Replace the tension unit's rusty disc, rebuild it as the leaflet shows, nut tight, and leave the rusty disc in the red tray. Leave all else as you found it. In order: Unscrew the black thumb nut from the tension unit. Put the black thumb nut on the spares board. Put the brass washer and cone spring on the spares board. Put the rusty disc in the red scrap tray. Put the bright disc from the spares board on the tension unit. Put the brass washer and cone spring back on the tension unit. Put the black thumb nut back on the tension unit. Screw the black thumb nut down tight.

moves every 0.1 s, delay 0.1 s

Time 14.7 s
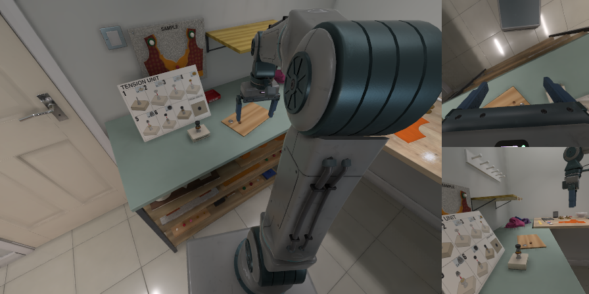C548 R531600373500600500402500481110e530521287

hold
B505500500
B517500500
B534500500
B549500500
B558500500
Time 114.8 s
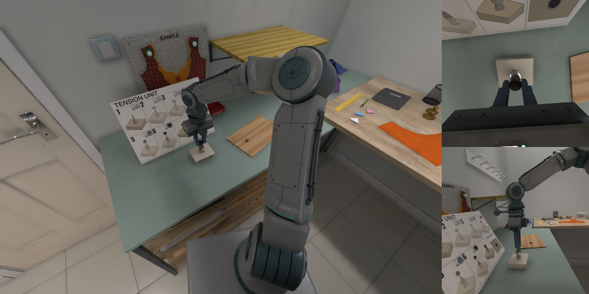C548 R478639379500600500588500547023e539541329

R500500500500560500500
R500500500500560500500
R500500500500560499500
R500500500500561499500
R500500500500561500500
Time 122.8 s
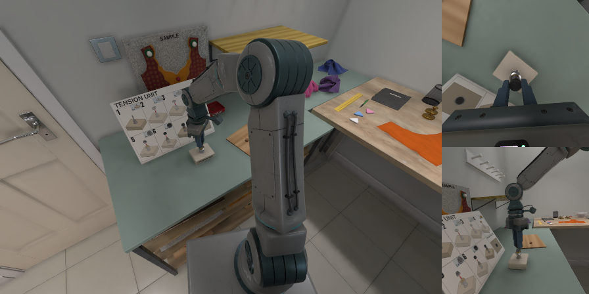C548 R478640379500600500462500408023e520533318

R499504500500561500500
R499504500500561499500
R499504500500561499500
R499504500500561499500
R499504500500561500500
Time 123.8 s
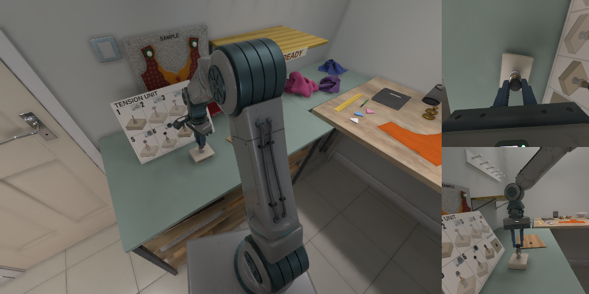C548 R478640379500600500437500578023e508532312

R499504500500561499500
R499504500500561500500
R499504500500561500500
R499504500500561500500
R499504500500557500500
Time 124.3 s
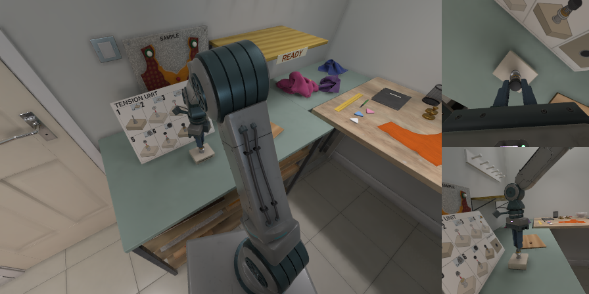C548 R478640379500600500535500594023e502532309

R499504500500538500500
R499504500500517500500
hold
hold
R500500500
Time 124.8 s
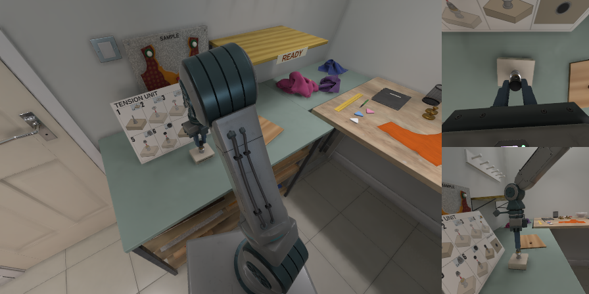C548 R478640379500600500578500562023e498533308

hold
hold
hold
R499501500500498500512
R499502500500493500500
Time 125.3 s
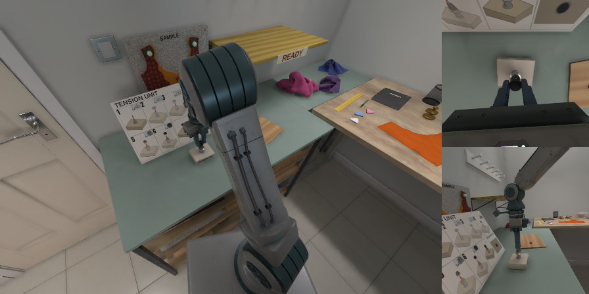C548 R479640379500600500578500562023e499533307

R499503500500474500500
R499503500500455500500
R499502500500443500500
R499502500500440500500
R501499500500440500500
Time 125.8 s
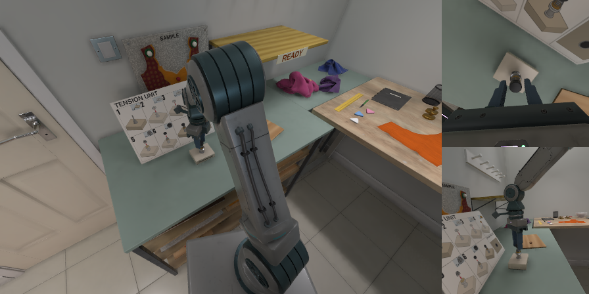C548 R478641378500600500527500596035e502533309

R501499500500441500500
R500499500500441500500
R500500500500441500500
R500500500500440500500
R500500500499440500500
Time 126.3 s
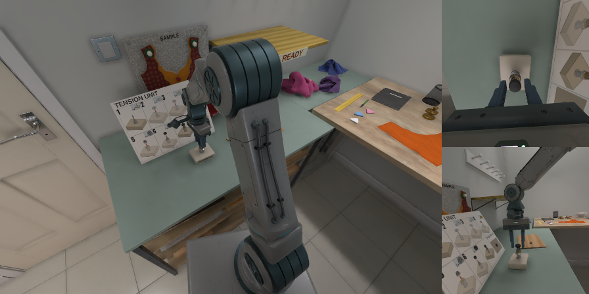C548 R478640379500600501432500574035e507532312

R500500500499441500500
R501500500499441500500
R501500500500441501500
R500499500500441501500
R500500500500441500500
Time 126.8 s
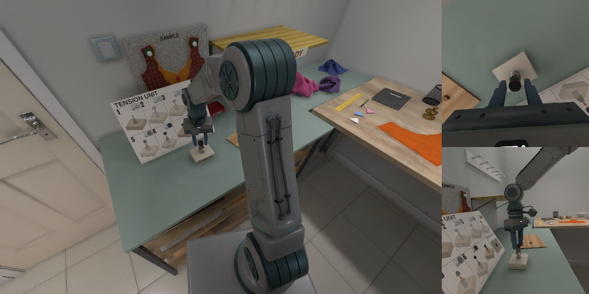C548 R478640379500600500402500481035e513532315

R500500500500440500500
R500500500500440500500
R501499500500441500500
R500500500500441500500
R500500500500441500500e516504510
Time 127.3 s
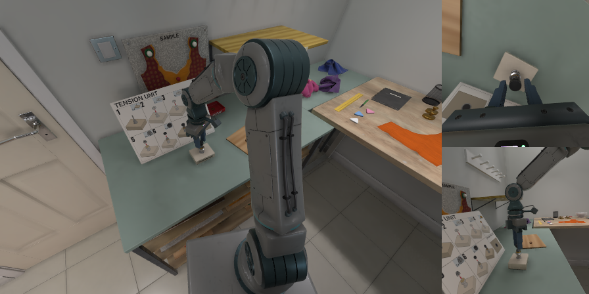C548 R478640379500600500465500406035e519533317

R500500500499441500500
R501500500500441500500
R500500500500440500500
R500500500500440500500
R500500500499441500500
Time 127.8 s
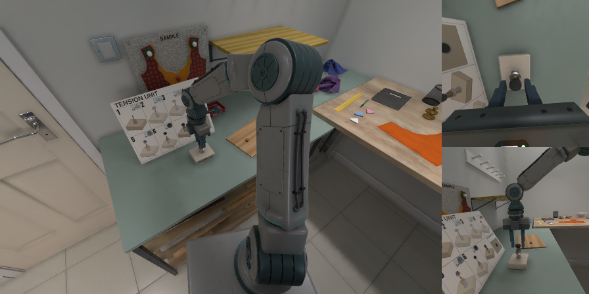C548 R478640379501600500562500422035e527535322

R500500500499441500500
R500500500500441501500
R501499500500445501484
R501500500500465500500
R500500500500491500500
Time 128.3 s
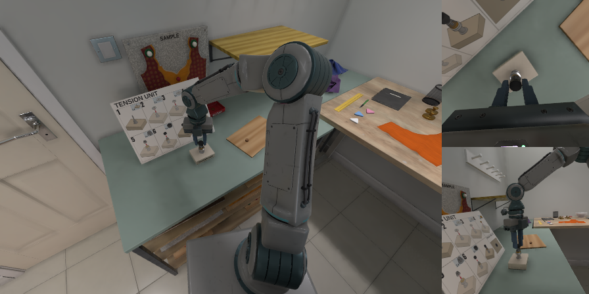C548 R478640379500600500600500507023e534538326

R500501500500523500500
R500501500500546500500
R500502500500557500500
R500503500500560500500
R500503500500560500500
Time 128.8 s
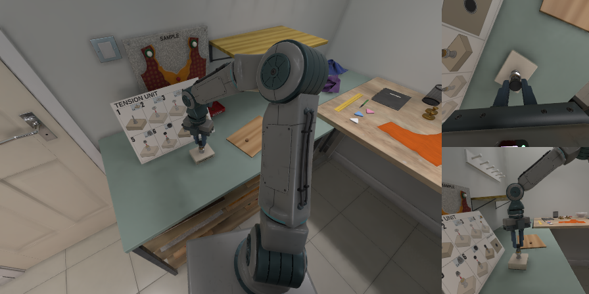C548 R478640379500600500589500454023e531537325

R500504500500560499500
R499504500500559499500
R499504500500559499500
R499504500500560500500
R499504500500560500500
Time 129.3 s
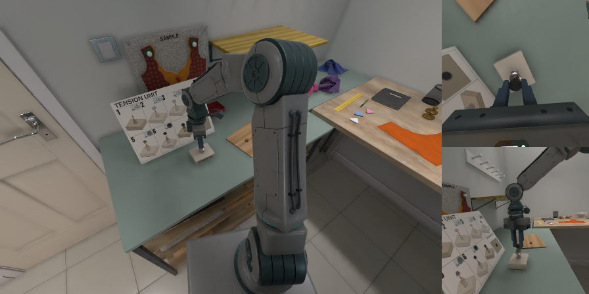C548 R478640379500600500507500400023e523534320

R499504500500560500500
R499504500500559500500
R499504500500559499500
R499504500500560499500
R499504500500560500500
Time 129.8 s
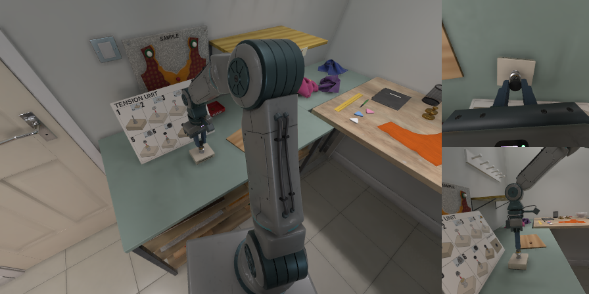C548 R478640379500600500418500442023e516532317

R499504500500560500500
R499504500500559500500
R499504500500559500500
R499504500500560500500
R499504500500560499500
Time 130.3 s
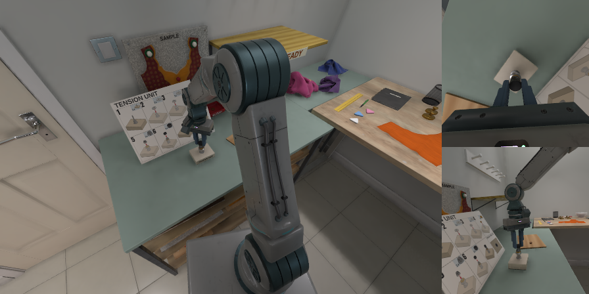C548 R478640379500600500408500539023e510532313

R499504500500560499500
R499504500500559500500
R499504500500559500500
R499504500500560500500
R499504500500560500500e489502497
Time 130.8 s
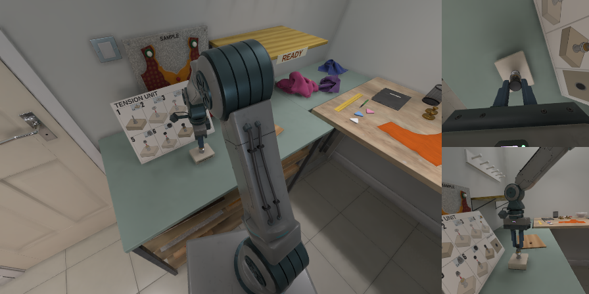C548 R478640379500600500485500599023e504532311

R499504500500560500500e489503497
R499504500500559500500e488503496
R499504500500556500500
R499504500500537500500
R499504500500516500500
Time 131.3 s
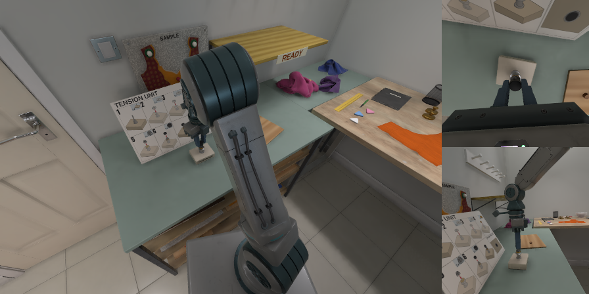C548 R479640379500600500574500567023e499533308

hold
hold
R500500500500500500500
hold
hold
hold
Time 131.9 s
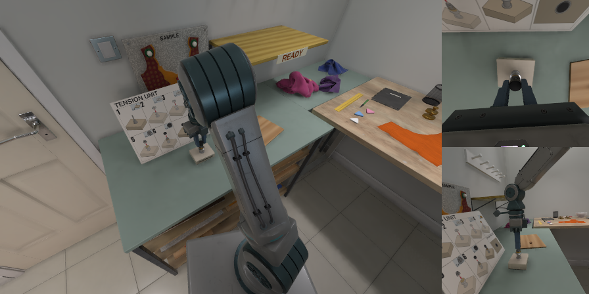C548 R479640379500600500579500562023e498533307

R499501500500497500511
R499502500500492500500
R499502500500474500500
R500501500500456500500
R500500500500444500500
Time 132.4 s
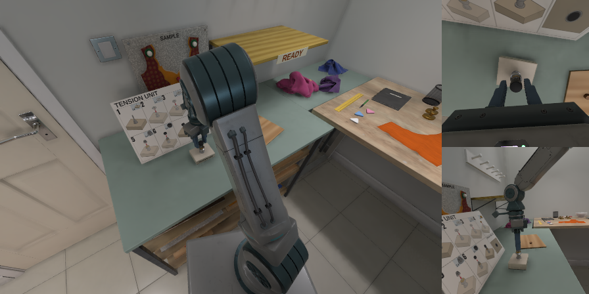C548 R478641379500600500563500578034e499533308

R500500500500442500500
R500499500500442500500
R501499500500442500500
R501499500500442500500
R500500500500441500500
